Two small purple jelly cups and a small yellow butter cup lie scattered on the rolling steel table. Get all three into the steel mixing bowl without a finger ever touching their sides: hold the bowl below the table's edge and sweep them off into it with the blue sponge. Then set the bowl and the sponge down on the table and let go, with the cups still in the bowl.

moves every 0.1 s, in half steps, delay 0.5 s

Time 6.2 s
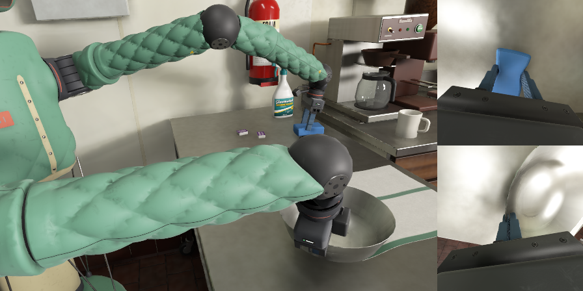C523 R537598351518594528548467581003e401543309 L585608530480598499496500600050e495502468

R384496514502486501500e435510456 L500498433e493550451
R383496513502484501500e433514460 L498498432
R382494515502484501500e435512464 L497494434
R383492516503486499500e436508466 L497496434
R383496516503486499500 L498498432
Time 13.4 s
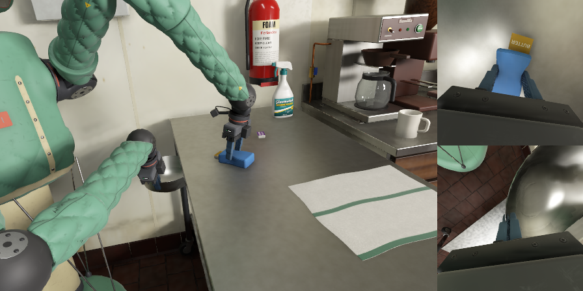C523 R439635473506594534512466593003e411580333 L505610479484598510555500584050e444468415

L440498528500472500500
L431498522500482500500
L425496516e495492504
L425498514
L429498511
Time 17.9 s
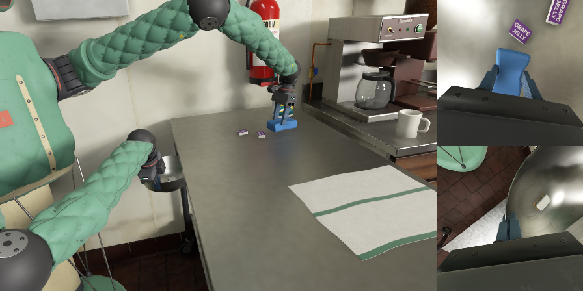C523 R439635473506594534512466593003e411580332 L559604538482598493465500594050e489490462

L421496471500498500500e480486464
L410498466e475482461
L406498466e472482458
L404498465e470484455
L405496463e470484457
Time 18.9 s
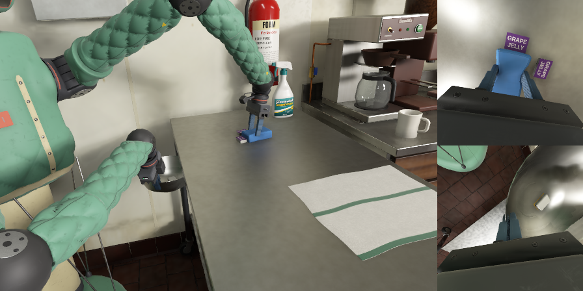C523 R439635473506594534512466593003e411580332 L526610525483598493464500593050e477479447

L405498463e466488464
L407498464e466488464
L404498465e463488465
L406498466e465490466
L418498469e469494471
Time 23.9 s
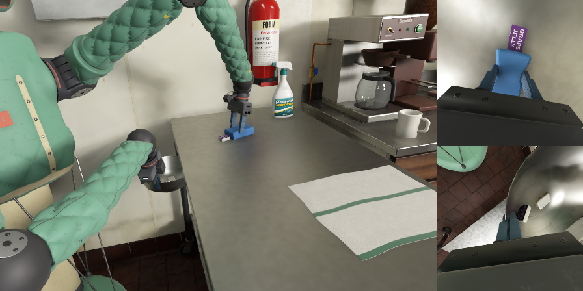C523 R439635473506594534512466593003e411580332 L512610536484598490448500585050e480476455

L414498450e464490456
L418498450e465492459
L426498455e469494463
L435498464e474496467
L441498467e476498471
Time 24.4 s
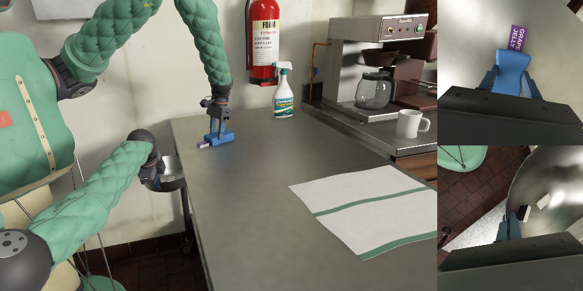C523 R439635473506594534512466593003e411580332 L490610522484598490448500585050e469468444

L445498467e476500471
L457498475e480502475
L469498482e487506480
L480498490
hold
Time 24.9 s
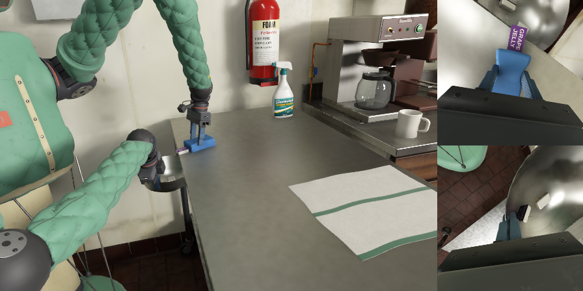C523 R439635473506594534512466593003e411580332 L470610510484598490448500585050e458462434

hold
hold
R493496493503496499500 L504494505
R486496484503490499500 L515488510
R476496471501482498500 L534484517
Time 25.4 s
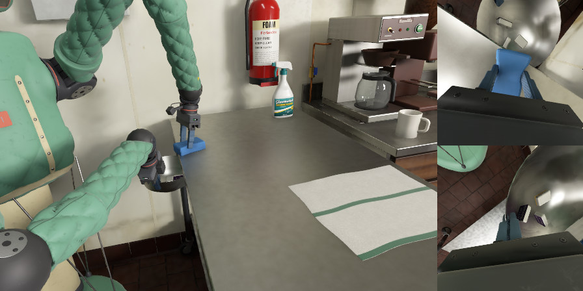C523 R439635473506594534512466593003e411580332 L463610506484598490448500585050e454461431

R469496459500476500500 L553482524e520512510
R466492452500470500500 L569488530e530518517
R468482446502468501500 L578494531e534526517
R480458447503476499500 L565502525e535532513
R492432442 L549506517e529530507
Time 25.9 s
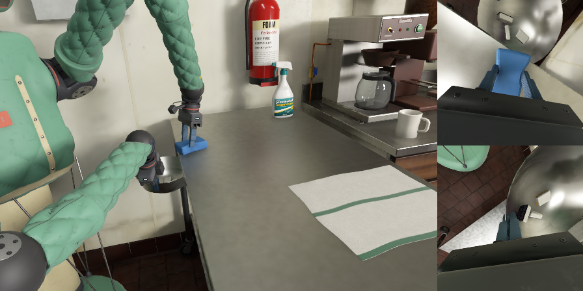C523 R437635471504594534507465594003e410580331 L466609507484598490448500585050e454461431

R503410443 L529510511e525526506
R509402449500500500500 L513512506
R517398451 L505508503
R523400453
R540406457
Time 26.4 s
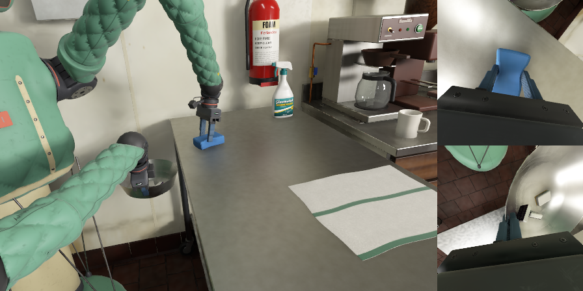C523 R431628456496594534484466593003e403570316 L485609515483598490448500585050e462465437

R559416464
R582436476
R597458489
R604480500e530494531
R607492507e536500540
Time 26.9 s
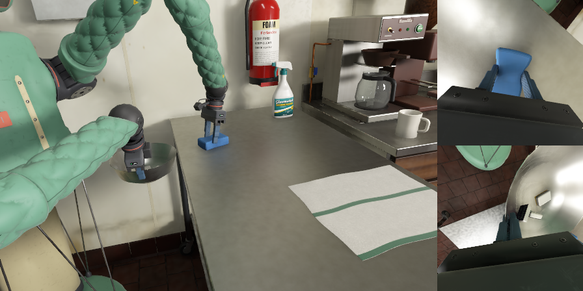C523 R435606445496594534484466593003e399556308 L487611515484598490448500585050e464467439

R608500510e541506547
R608502510
R608500510
R608500510
R596502509
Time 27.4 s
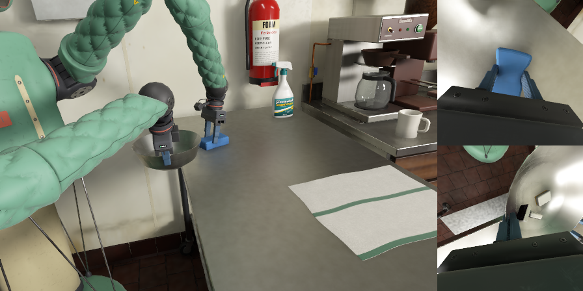C523 R462594441496594534484466593003e404548313 L487611515484598490448500585050e465466439

R578508507
R552516505
R527524503
R509526501
R502522501
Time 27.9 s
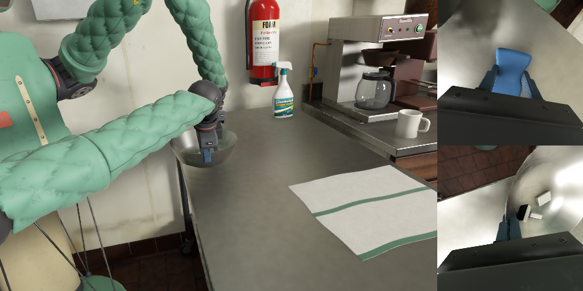C523 R488595443495594534484466593003e413548323 L487611515484598490448500585050e464466439

R497512501
R497502501
hold
hold
hold
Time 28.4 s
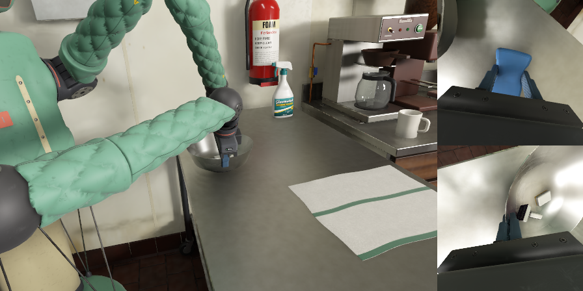C523 R499602444496594534484466593003e417551331 L487611515484598490448500585050e464466438

R496500500500500500519 L497498501500500500538
hold
R497498501
hold
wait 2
R497494498 L497494498
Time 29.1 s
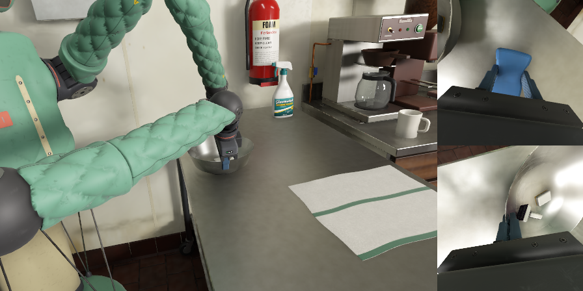C523 R499603444496594533484466593008e418552331 L487611515484598490448500585050e464466439

R499484494 L497484498
R499470490 L498470499
R498444480 L499444497
R498422473 L503424492e461474475
R499408468 L511416483e454472471
R502410468 L517418477e455480466
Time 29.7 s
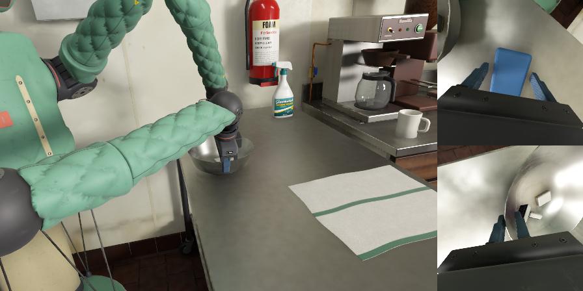C523 R499603444496594534484466593022e417552331 L487611515484598490448500585088e464466438

R501432477 L515440481e469494471
R500458486 L508464488
R500480496 L505482496
hold
hold
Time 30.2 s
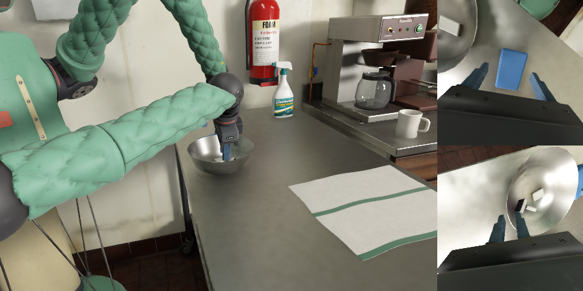C523 R499588439496594534484466593022e416545327 L488597514484598490448500585088e455459434

hold
hold
L497496498
R497496498 L497498498
L497498498
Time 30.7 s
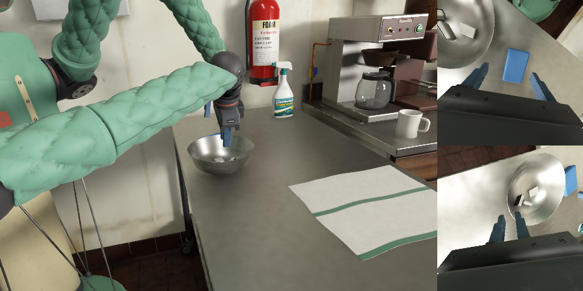C523 R500579435496594534484466593022e415539326 L491588511484598490448500585088e449456431

R496496500
hold
hold
hold
hold
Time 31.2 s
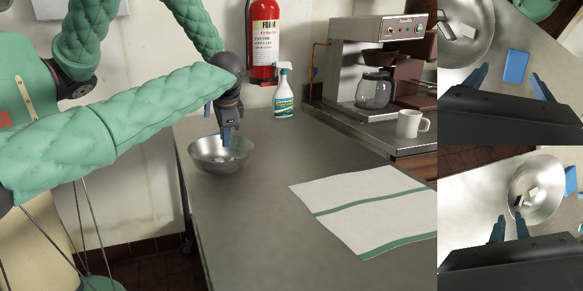C523 R500579435496594534484466593022e415539326 L491588511484598490448500585088e449456430

hold
hold
hold
hold
hold
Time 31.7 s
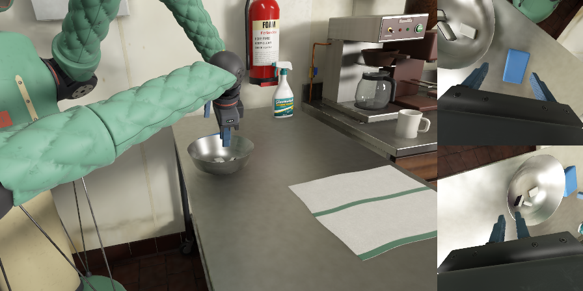C523 R499579435496594534484466593022e415539326 L491588511484598490448500585088e449456430

hold
hold
hold
hold
hold
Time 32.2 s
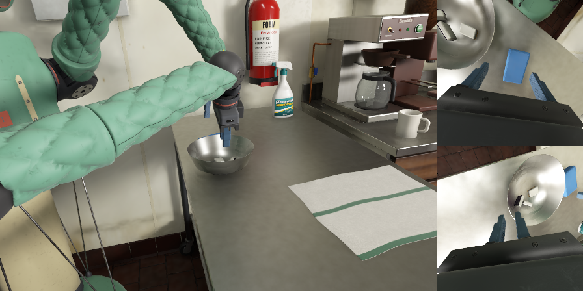C523 R500579435496594534484466593022e415539326 L491588511484598490448500585088e449456430

done
